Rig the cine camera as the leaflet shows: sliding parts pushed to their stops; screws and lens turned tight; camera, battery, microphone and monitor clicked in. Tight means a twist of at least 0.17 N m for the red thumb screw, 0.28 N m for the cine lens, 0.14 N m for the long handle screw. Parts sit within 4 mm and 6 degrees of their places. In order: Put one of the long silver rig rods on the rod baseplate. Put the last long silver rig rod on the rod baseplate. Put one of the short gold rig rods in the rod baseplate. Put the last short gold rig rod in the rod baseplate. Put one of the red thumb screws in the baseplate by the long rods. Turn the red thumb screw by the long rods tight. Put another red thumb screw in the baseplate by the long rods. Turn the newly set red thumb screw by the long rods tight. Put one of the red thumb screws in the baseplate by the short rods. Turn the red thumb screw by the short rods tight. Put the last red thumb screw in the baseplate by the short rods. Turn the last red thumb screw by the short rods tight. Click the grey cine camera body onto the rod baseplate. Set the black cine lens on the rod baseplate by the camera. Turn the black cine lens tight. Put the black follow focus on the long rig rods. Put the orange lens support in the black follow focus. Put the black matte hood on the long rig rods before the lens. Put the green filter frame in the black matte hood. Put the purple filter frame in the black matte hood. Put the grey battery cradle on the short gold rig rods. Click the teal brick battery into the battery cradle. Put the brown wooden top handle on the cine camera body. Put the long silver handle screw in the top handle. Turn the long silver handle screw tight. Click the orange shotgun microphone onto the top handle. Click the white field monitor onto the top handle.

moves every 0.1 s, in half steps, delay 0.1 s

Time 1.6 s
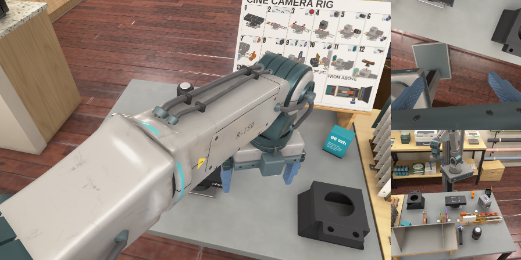C544 R520612332500600500599500513110e462545267

hold
B503500495
B512500482
B525499464
R501502504 B537498446
B546497434
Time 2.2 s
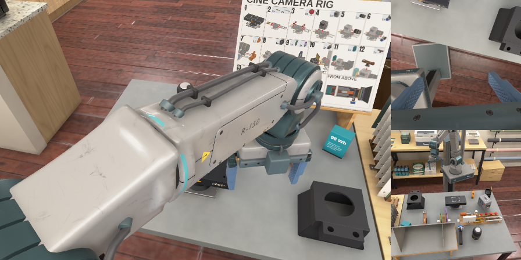C544 R526612334501600500600499505110e462545274

R502500499 B551497429
B551497428
B548497432
B541498440
B532498456
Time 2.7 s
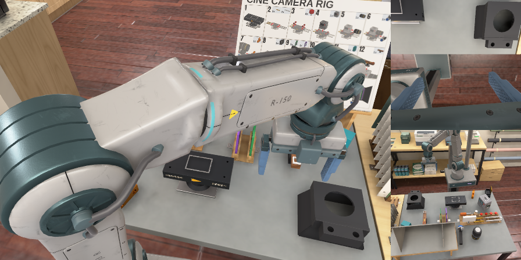C544 R542612338500600500598500481110e465545295

R500500500 B519499474
hold
R497498500
R499498498
hold
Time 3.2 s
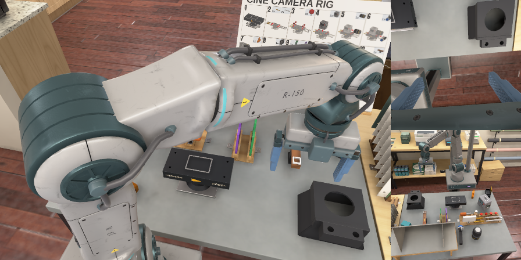C544 R545612338500600500597500476110e466545299

hold
hold
R499500498
hold
hold
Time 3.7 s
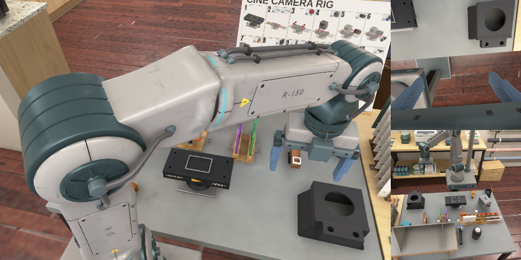C544 R545612339500600500597500476110e466545299

R489502512500496500500
R477506525502492499500
R458514544504486499500
R442520558507482499491
R426530574507476499500
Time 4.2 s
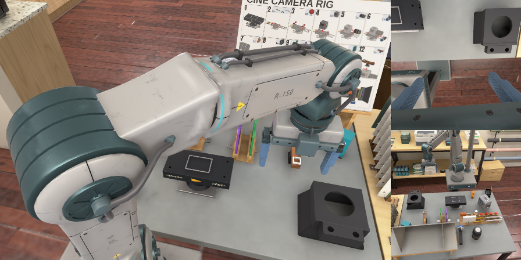C544 R538615346501600503599499485102e467546293

R417536584508472501491
R414540590508468501500
R414542593511466501491
R411546592511466501500
R409546591510466502483e508496528
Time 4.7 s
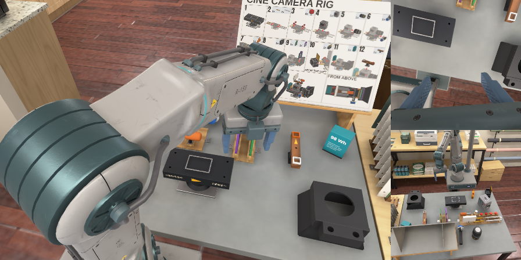C544 R516625368499599510599500512084e467546292

R409548591510466502500
R412548591511466504491
R412548588511466504500
R411550590510466505492
R411550590510466505500
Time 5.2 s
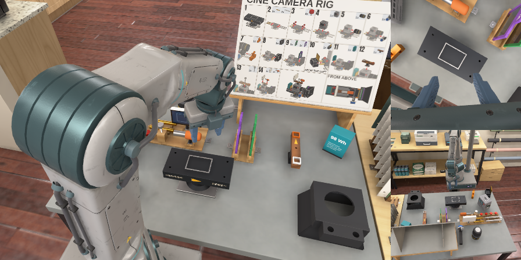C544 R493638391493598517591500540050e464544308

R414550590510466505491
R415550589511466506500
R414550587511466506491
R412552588511468506500
R412552588508468506492
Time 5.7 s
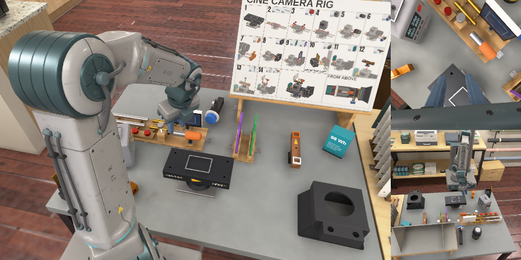C544 R471651413483596520576500565032e450547332

R414552590508466506500
R412554588508466509500
R414554587508466509500
R415554586508468509500e471552589
R414556587507468508500
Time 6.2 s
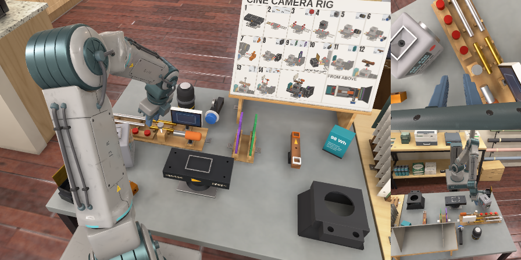C544 R449664434471594518554500584024e442558356

R413558586507468508500
R417558584505468509500
R423556579505470509500
R431552570505474509500e485568568
R443546559504480507500
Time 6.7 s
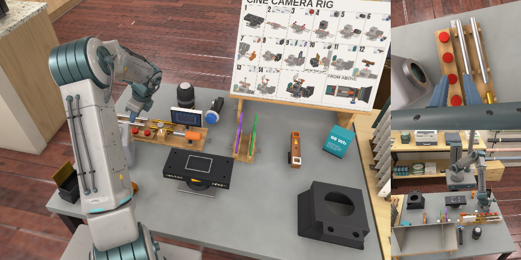C544 R428679453461591512530500595024e437574375

R461534541504486505500
R478524527503492503500
R489510512
hold
R500500503
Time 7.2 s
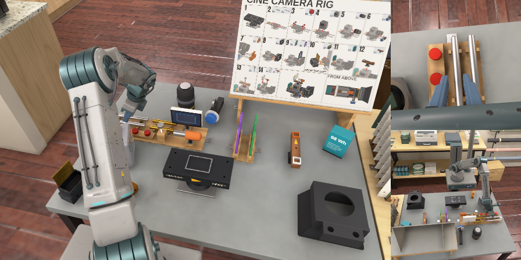C544 R422684459458590510524500597024e436581381

hold
hold
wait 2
R497508500
R491520502
R484534503
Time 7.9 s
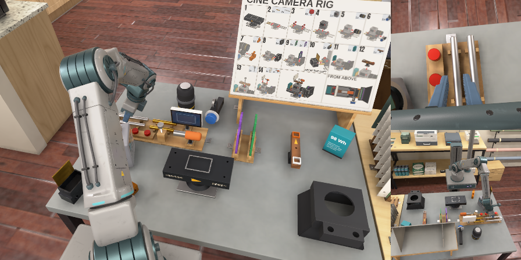C544 R421686460458590511524500597024e435582382

R481540506
R483536504
R487528503
hold
hold
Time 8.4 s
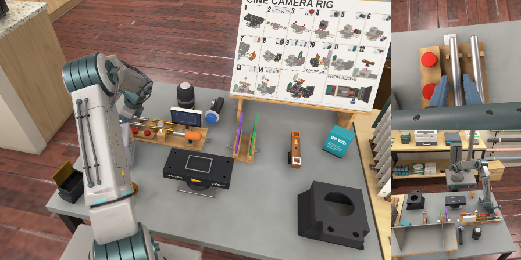C544 R418694461458590510524500597024e434587385

hold
R502500499500500500476
hold
hold
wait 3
R500486500
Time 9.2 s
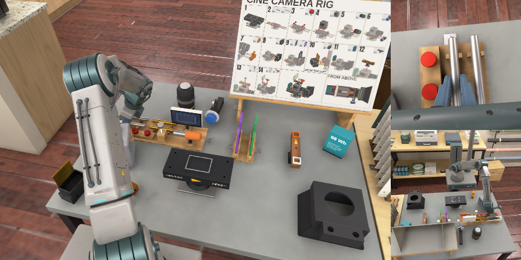C544 R418694461458590511524500597014e434587385

R502472499
R506452495e496474480
R515438490e499464472
R530426477e510450462
R550420463e523440454
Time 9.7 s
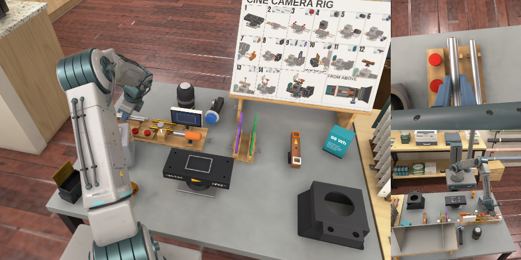C544 R421682459458590511524499597014e435579379

R569418449e532434446
R583422440e537436442
R592430432e541438441
R596438428e541444441
R599444425e541450441
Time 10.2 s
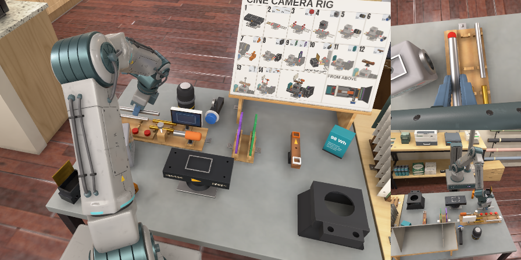C544 R441663444458590511524499597014e444563365

R602448426e541458444
R601452424e540462445
R602456423e538468449
R604462421
R607468422
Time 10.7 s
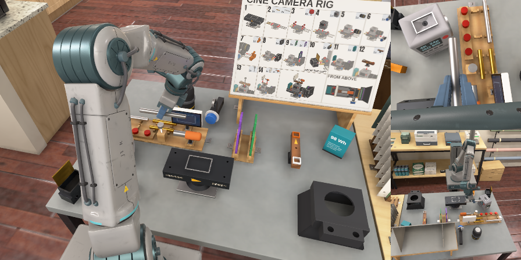C544 R467651425458590511524499597014e454554351

R609472422
R608476420
R608482420
R608490420e529496488
R608496420e531502500
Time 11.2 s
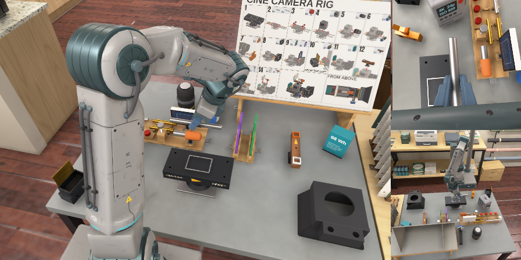C544 R494646405458590511524499597014e463551344

R607504422e535506507
R607516422e543512516
R605530423e551520525
R601546427e557528533
R592562432e564534537
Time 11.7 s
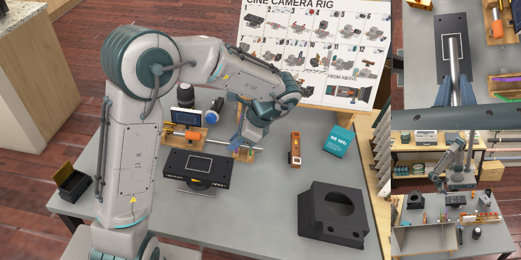C544 R521651385458590511524500597014e475555348

R580580442e568542542
R563594454e568548542
R544598468
R529592478e558536516
R515572487e550522497
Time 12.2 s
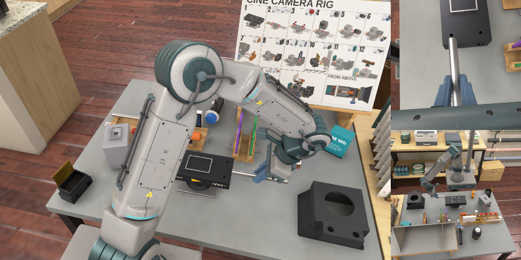C544 R535673374457590510524500597014e492566357

R508550493e538510489
R502524499
R500510500
hold
hold
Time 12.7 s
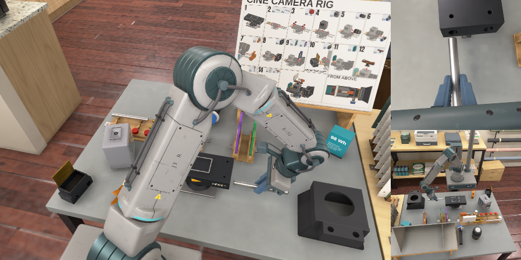C544 R536680373458590510524500597014e497568356

hold
R495498504
R490498506
R487498506
R487500506
R488500505
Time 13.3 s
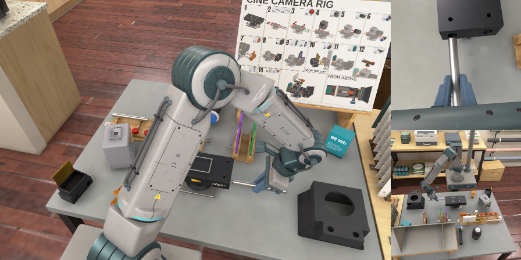C544 R535680374458590510524500597014e495567356

R488500505
R491498502
R491500502
hold
hold
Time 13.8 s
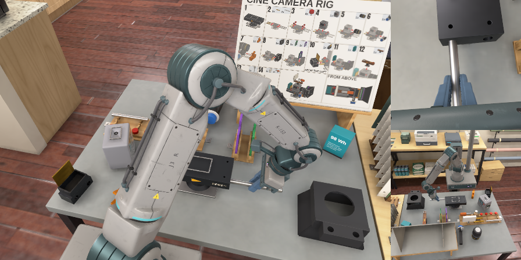C544 R532680375458590510524500597014e494566356

hold
R493500501
R485500505
R475498505
R471498506
R470500508
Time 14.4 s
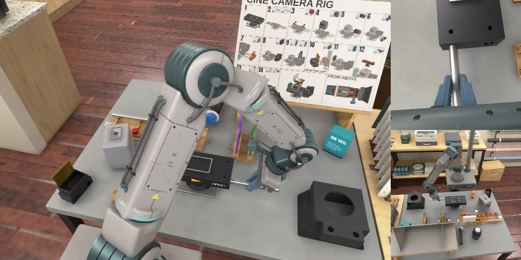C544 R529680376458590510524500597014e492565355

R470500508
R472500508
R475500505
R483500504
R489500502
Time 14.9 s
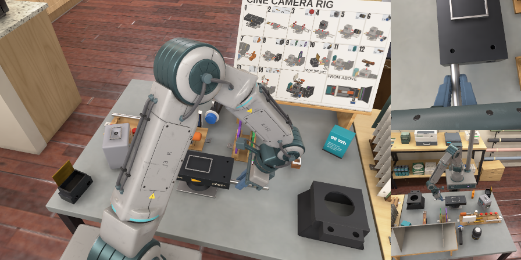C544 R522680378458590510524500597014e489563355

hold
R494500502
hold
R494500502
hold
R494500502501500502510
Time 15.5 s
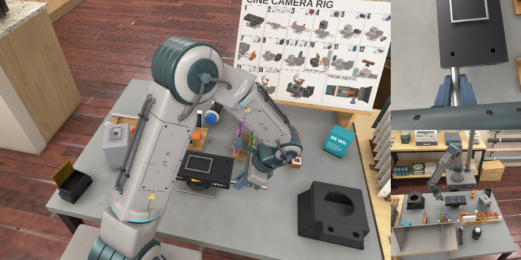C544 R522680378458590510524500597014e488562354

R496500501500500500500
R502500499
hold
hold
hold
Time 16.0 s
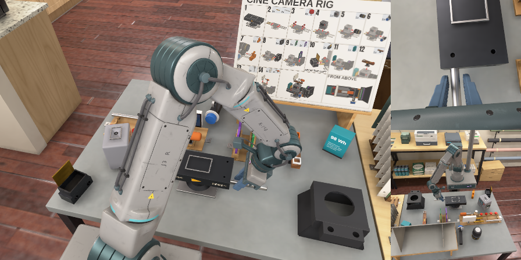C544 R521680378458590510524500597024e488562354

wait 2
R507486499
R511472498
R511458501
R499454511e475484487
R475452532
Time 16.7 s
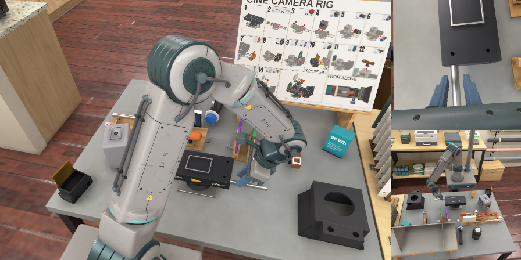C544 R523673378458590510524500597024e486560352

R448458553499500498500
R424466571499500496500
R410472580
R403478586500500497500
R402484589500500497500e448494507
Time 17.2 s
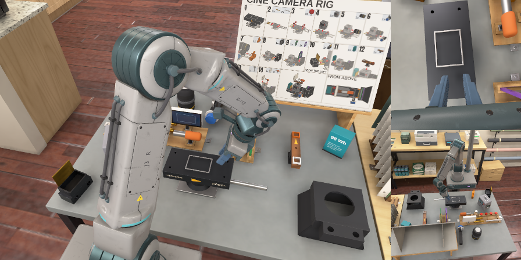C544 R504665396461591510524500597024e473555349

R402490589500500497500
R401494590500500497500
R402496589500500497500
R402498589500500497500
R402502589500500497500
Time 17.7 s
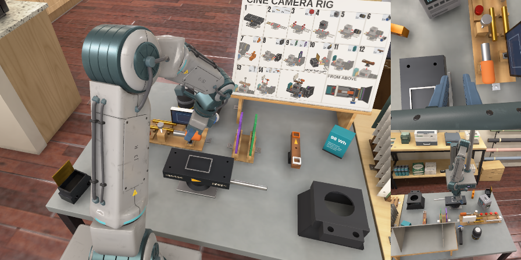C544 R479663418463593509524500597024e462556353

R404506591500500497500e457522542
R404508591500500497500
R401510590499500496500
R402514589
R402520589500500497500
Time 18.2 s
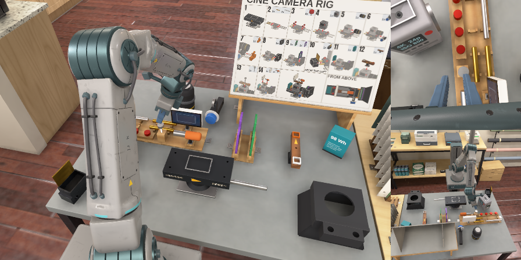C544 R454665441466594508524500597024e451563365

R405526589500500497500e452550554
R405530586500500497500e449558557
R410538583500502497500
R416546577500500497500
R433554563500500497500
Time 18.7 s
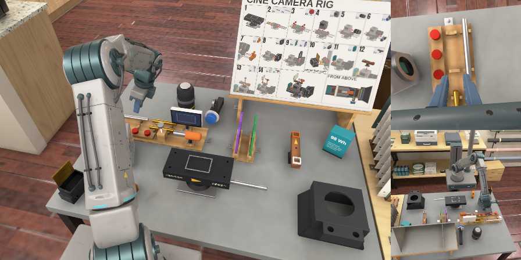C544 R431674462469595507524500597024e440578379

R449554549
R472546529
R487532516
R497518505
R498508501502500499500
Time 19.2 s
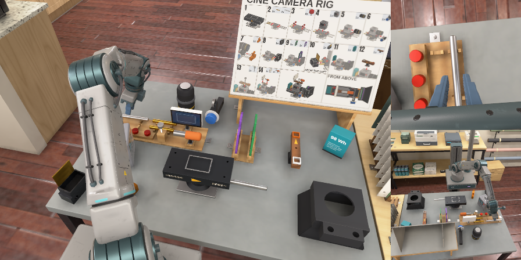C544 R423684469470595507524500597024e436588386

hold
hold
hold
R498508501
R496518501
R489534502
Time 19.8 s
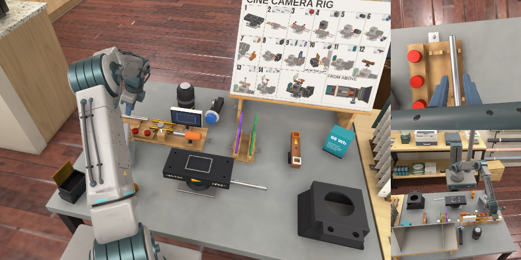C544 R423685469470595508524499597024e436589386

R486542502
R486538502
R491526502e490516506
R496512501
hold
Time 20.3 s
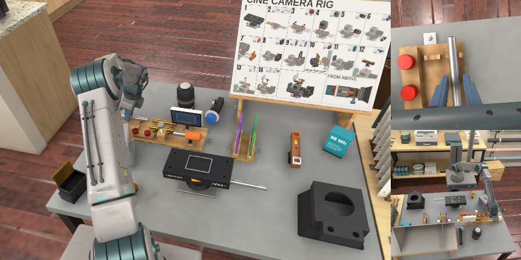C544 R420693469470595508524500597024e434593389

hold
R502500499500500500476
hold
R503500500
hold
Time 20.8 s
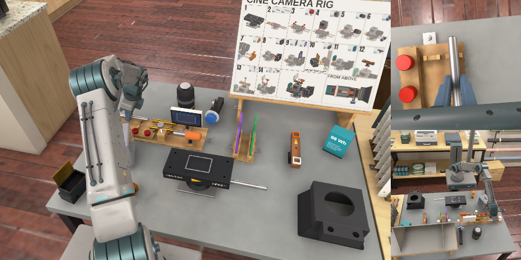C544 R420694469470595508523500597014e434593389

hold
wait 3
R500486500
R502472499
R505452496
R514440488
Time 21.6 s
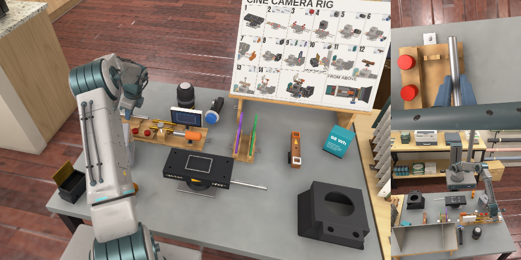C544 R420690470470595508523499597014e434590387

R531426478
R549420465
R570418453e528432452
R584422444e531430447
R593430436e537434445
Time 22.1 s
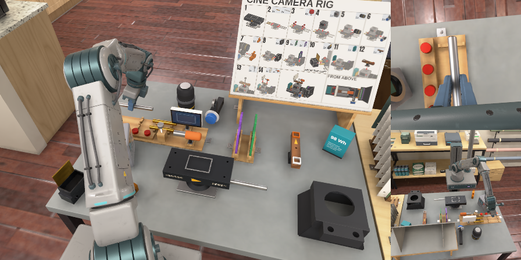C544 R432671462470595508524499597014e440575377

R597436432e542440445
R602442431e542446445
R603446430e541452446
R603452430
R605458429
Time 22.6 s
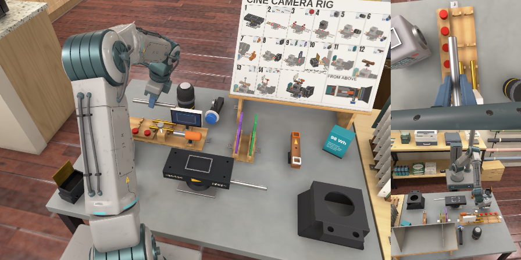C544 R457656445470595508524499597014e451561363

R606462427
R608466426
R608470426
R608474426e531484468
R609482425e529488475
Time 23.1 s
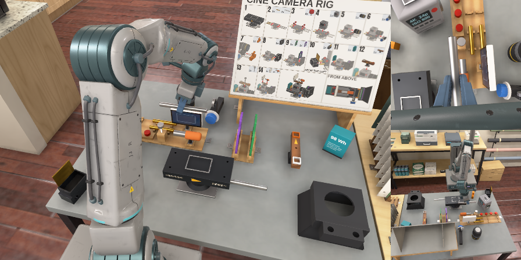C544 R484647427470595508524499597014e461555352

R611488426
R611498426
R612504425
R609516425
R606528427
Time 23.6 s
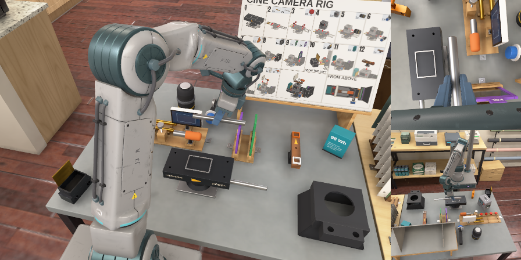C544 R512646408470595508524499597014e471554349

R600546432e548522522
R594562438
R581582447
R566594457
R545598469
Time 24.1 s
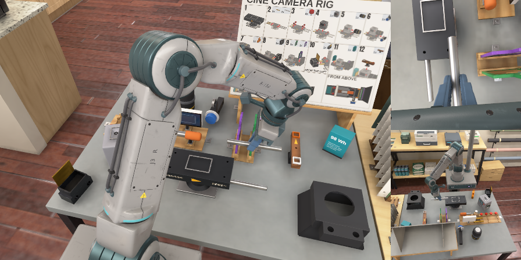C544 R535661392470595508524500597014e485562356

R528590481
R513570491e525532526
R506548495e513522521
R502526499
R502510499
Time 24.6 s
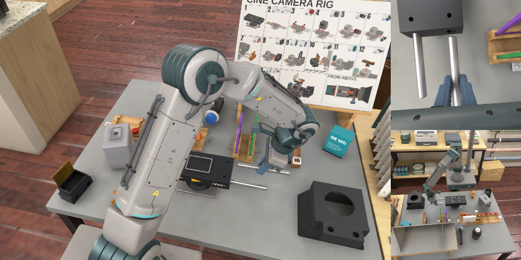C544 R541679388470595507524500597014e492569362

R500502500
hold
hold
hold
R496500501
R489500502
